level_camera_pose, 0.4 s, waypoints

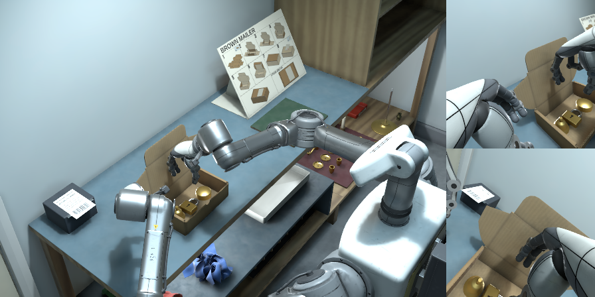R -142 1138 1235, -2 100 1, -79 -2 61, 56, tips 13 15 134, 26 88 136, 7 87 135, -11 43 71. L -234 1122 1084, 28 92 28, 56 9 -82, 40, tips 14 -22 134, 26 -79 135, 7 -79 135, -11 -43 71. Base. Camera 1289, -1 64 77, 100 2 0
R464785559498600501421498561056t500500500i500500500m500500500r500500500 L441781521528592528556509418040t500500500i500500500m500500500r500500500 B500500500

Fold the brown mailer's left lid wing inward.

R461759558499600501421498561043t500506500i500494500m500493500r500500501 L434781525553576538556503417040t500499500r500499500
